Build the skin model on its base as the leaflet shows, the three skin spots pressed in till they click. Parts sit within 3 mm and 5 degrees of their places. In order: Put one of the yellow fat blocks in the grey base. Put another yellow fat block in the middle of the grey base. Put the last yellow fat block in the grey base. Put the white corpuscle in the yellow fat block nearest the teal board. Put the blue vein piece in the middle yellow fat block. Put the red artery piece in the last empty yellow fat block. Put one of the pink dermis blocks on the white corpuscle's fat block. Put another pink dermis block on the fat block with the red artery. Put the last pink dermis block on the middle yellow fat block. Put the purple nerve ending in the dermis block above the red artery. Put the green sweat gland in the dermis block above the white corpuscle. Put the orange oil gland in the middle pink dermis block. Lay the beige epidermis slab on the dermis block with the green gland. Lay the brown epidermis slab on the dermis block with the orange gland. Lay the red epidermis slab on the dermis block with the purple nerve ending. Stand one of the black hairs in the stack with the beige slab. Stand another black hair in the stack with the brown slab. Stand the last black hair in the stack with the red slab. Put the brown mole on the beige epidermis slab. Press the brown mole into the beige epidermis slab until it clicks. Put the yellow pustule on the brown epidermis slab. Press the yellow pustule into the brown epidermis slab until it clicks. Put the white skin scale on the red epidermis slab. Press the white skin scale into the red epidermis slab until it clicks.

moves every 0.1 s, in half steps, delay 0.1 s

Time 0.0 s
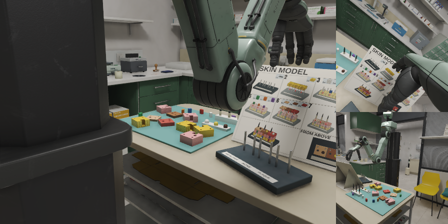C516 R582514441500600500574500568115t519487648i527625649m505626650r484626645e523522378

hold
B500500501
B499500505
B498500511
B497500517
B496500522
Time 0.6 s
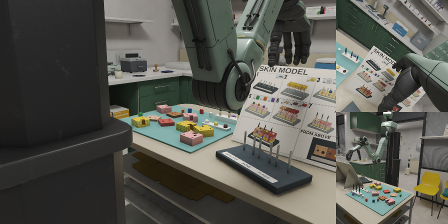C516 R580514443500600500572500569115t519487648i527625649m505626650r484626645e521522379

R498500501 B495500527
B494500531
B494500536
B493500540
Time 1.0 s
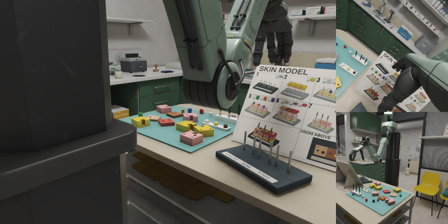C516 R570514449500600500567500574115t519487648i527625649m505626650r484626645e517522380

R498500500 B492500544
B491500549
R498498500 B490500553
B490499556
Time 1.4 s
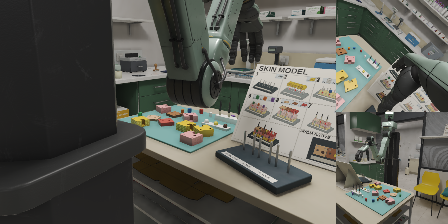C516 R548514459500600500555500584115t519487648i527625649m505626650r484626645e505522383

B490499559
B489499560
B488499562
B488499565
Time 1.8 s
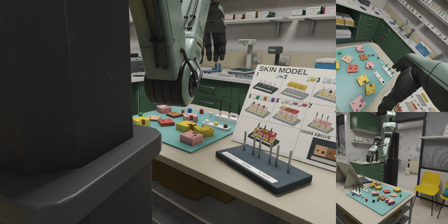C516 R520514466500600500538500592115t519487648i527625649m505626650r484626645e492522384

B488499567
B488499568
B487499568
R500500500 B487499568
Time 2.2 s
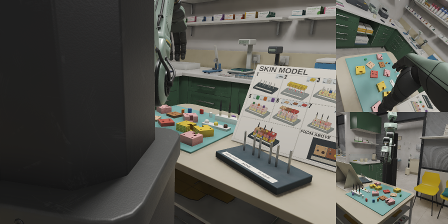C516 R488514468500600500518500598115t519487648i527625649m505626650r484626645e478522381

B488499568
B488499568
B488499567
B488499566
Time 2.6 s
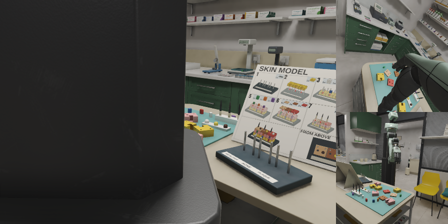C516 R456514463500600500497500600115t519487648i527625649m505626650r484626645e464522376

B488499564
B489499562
B490499559
B490499556
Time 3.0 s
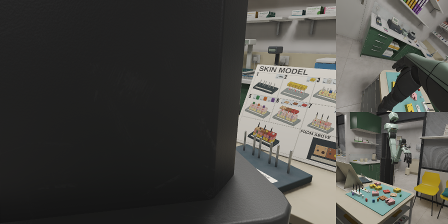C516 R428514452500600500477500597115t519487648i527625649m505626650r484626645e453522369

B490499553
B491499549
B492499545
R501500502 B492499541
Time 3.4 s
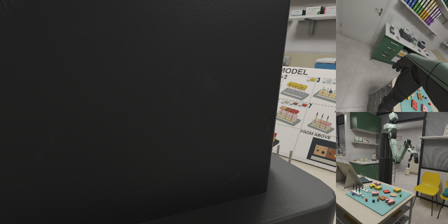C516 R409514441500600500463500593115t519487648i527625649m505626650r484626645e447522363

B493499537
B494499533
B495500528
B496500523
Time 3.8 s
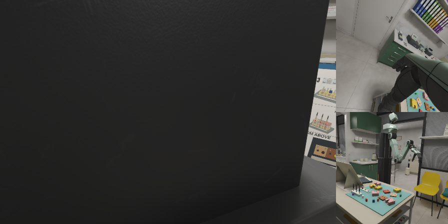C516 R393514428500600500452500588115t519487648i527625649m505626650r484626645e441522356

R503500501 B497500518
B498500513
B499500508
B501500504
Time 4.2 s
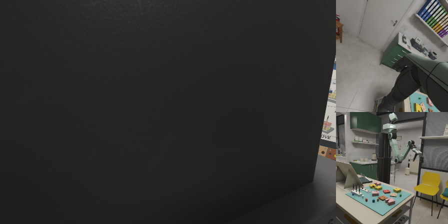C516 R389514424500600500448500585115t519487648i527625649m505626650r484626645e439522354

B506500507
B513500516
R498502504 B522500527
B530501537
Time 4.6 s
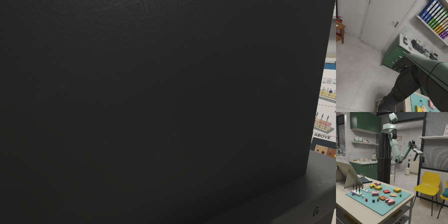C516 R383514424500600500445500583115t519487648i527625649m505626650r484626645e434522357

R495504503 B537501546
R494502501 B542502552
B547502558
B550503561
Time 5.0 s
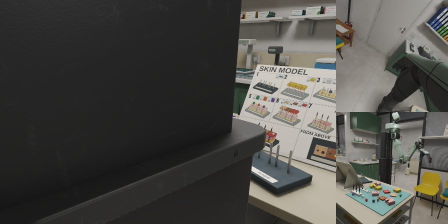C516 R356514424500600500434500575115t519487648i527625649m505626650r484626645e415522365

B553503565
B554504565
R498500499 B553504563
B551503560
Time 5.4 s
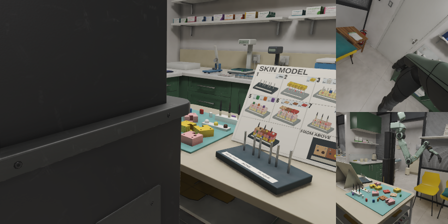C516 R325514419500600500422500562115t519487648i527625649m505626650r484626645e396522370

B548503555
B543503551
B537502543
B531502534
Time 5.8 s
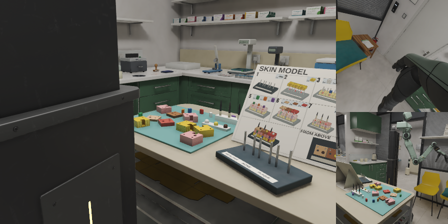C516 R290514406500600500411500546115t519487648i527625649m505626650r484626645e368522373

R504498500 B524501526
B515501516
R506498502 B507501507
B502501500
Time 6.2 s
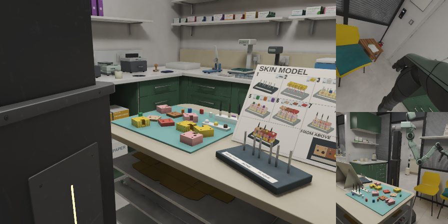C516 R278514401500600500408500540115t519487648i527625649m505626650r484626645e360522373

B500501495
B501501491
B503501487
B504501483
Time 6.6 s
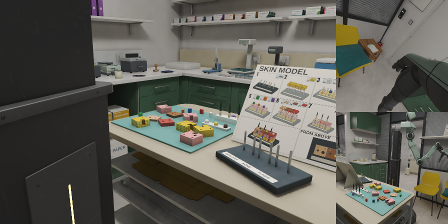C516 R279514403500600500409500541115t519487648i527625649m505626650r484626645e360522374

B505501478
R502500502 B506501474
B507501471
B508501467
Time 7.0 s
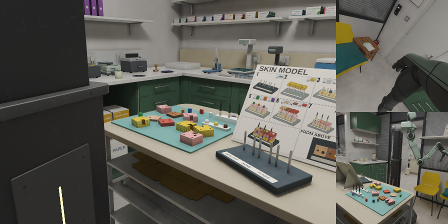C516 R281514414500600500412500547115t519487648i527625649m505626650r484626645e360522380

B509501463
B509500459
B510500455
B511500453
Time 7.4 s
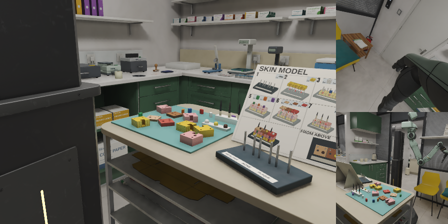C516 R286514431500600500418500557115t519487648i527625649m505626650r484626645e360522389

B512500450
B513500446
R500500502 B513500443
B514500439
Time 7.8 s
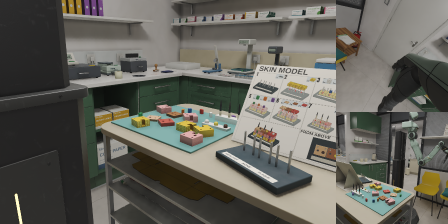C516 R295514453500600500427500569115t519487648i527625649m505626650r484626645e362522400

B515500437
B515500434
B515500432
B516499430
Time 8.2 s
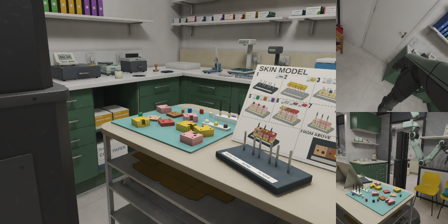C516 R311514477500600500441500581115t519487648i527625649m505626650r484626645e367522412

B517499428
B517499428
B517499427
B517499425
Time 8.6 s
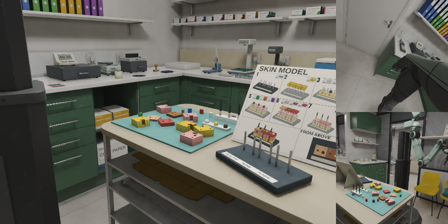C516 R333514500500600500459500591115t519487648i527625649m505626650r484626645e375522425

B517499424
B517499424
B517499425
B517499425
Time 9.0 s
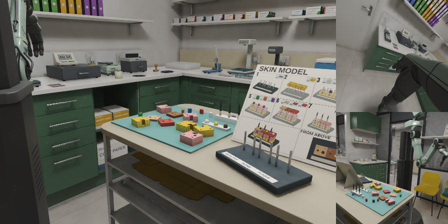C516 R361514518500600500480500598115t519487648i527625649m505626650r484626645e386522436

B518499425
B518499426
B517499427
B516499428
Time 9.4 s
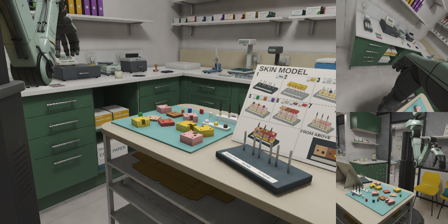C516 R392514530500600500502500600115t519487648i527625649m505626650r484626645e399522445

B516499429
B516499431
B516499433
B515499435
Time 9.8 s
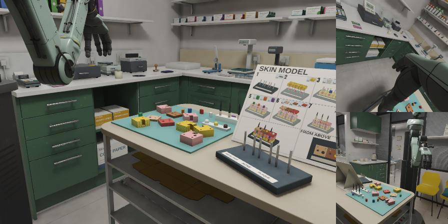C516 R424514535500600500522500597115t519487648i527625649m505626650r484626645e413522450

B515499438
B514499441
B513499443
B513499446
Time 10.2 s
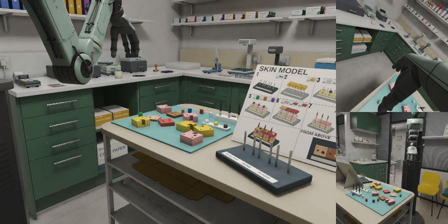C516 R449514534500600500538500593115t519487648i527625649m505626650r484626645e422522452

B512499450
B511499453
B511499457
B510499461
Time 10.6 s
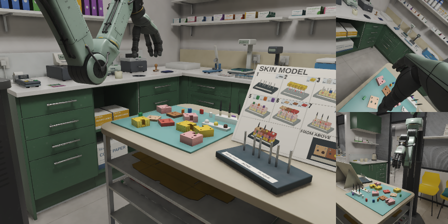C516 R475514529500600500553500585115t519487648i527625649m505626650r484626645e436522453

R498500500 B509499465
B508499469
B507499472
B506499476
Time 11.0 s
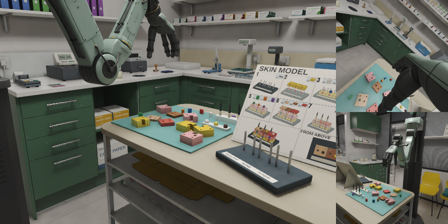C516 R491514524500600500562500578115t519487648i527625649m505626650r484626645e443522452

B505499480
B504499484
R499500502 B503499488
B502499492
